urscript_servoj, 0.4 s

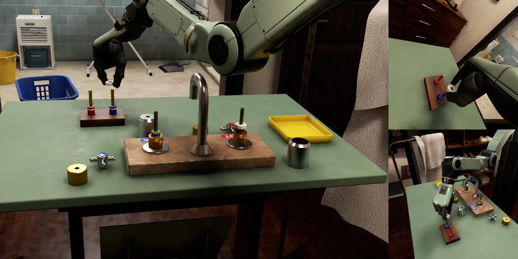R joints -1 43 63 12 -72 -21, 827 78 921, -1 -1 -100, 93 37 -1, 10, tips 20 36 148, 21 77 150, 8 54 76, -14 51 68. Torso joints 645. Base. Camera -271 558 1278, 76 -53 -39, -56 -83 4
servoj([-0.0260, 0.7464, 1.1012, 0.2164, -1.2490, -0.3650])
rq_move(233)
set_thumb([0.020, 0.036, 0.148])
set_index([0.021, 0.077, 0.150])
set_middle([0.008, 0.054, 0.076])
set_ring([-0.014, 0.051, 0.068])
set_torso([0.645])
set_base([0.000, 0.000, 0.0000])

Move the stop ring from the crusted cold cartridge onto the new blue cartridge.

servoj([-0.0173, 0.7362, 1.0703, 0.2253, -1.2110, -0.3834])
rq_move(255)
set_thumb([0.021, 0.045, 0.146])
set_index([0.022, 0.069, 0.148])
set_base([0.000, 0.000, 0.0003])
